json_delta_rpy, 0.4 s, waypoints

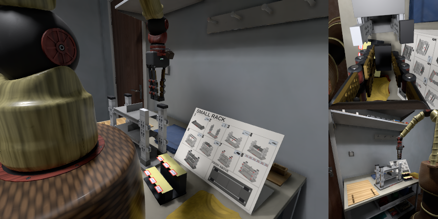R 433 241 366, 1 0 -100, 100 7 1, 28. Base. Camera 40 -359 514, 55 78 -29, 82 -58 1

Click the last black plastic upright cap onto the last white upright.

{"arm": {"position": {"x": -53.9, "y": 27.0, "z": -22.5}, "rotation": {"roll": 0.0, "pitch": 0.8, "yaw": 2.3}, "grip": 0.00}, "base": {"forward": 0.0, "left": -0.1, "turn_left": 0.0}}
